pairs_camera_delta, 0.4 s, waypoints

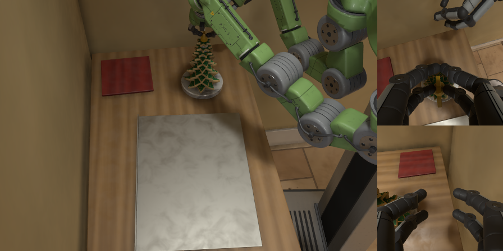R 87 -420 1549, -77 40 49, 0 -78 63, 38, tips 18 -27 146, 18 27 146, -18 27 147, -18 -27 146. L 56 -323 1424, 7 16 98, 98 16 -9, 0, tips 18 6 146, 18 -7 146, -18 -14 146, -18 12 146. Base. Camera 2013, 1 -63 -78

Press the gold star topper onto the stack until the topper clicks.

R: position x=-2 y=+0 z=+2 rotation rx=+0.0 ry=+0.1 rz=-0.1 grip=-1 thumb thumb_x=+0 thumb_y=+0 thumb_z=+0 index index_x=+0 index_y=+0 index_z=+0 middle middle_x=+0 middle_y=+0 middle_z=+0 ring ring_x=+0 ring_y=+0 ring_z=+0 | L: position x=-2 y=-2 z=-4 rotation rx=-0.3 ry=+0.7 rz=-0.6 grip=+1 thumb thumb_x=+0 thumb_y=-3 thumb_z=-1 index index_x=+0 index_y=+4 index_z=-2 middle middle_x=+0 middle_y=+9 middle_z=-1 ring ring_x=+0 ring_y=-8 ring_z=-1 | base forward=+0 left=+0 turn_left=+0.0
